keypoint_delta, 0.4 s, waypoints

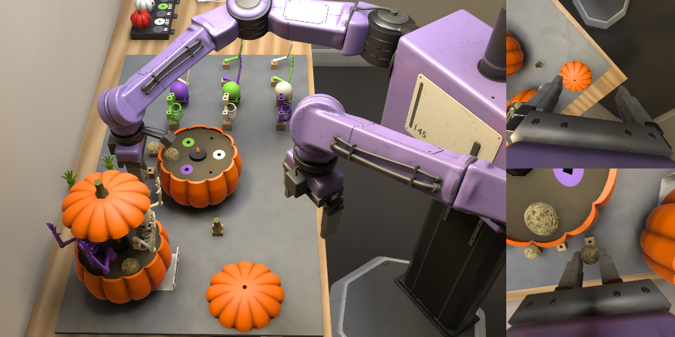R -274 997 836, 0 100 0, -2 0 -100, 30. L 85 808 593, 0 100 0, 54 0 -84, 94. Base. Camera 1100, -1 76 65, 100 2 0

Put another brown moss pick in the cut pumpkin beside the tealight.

R535427521490500494514499506 L500500500 B500500500
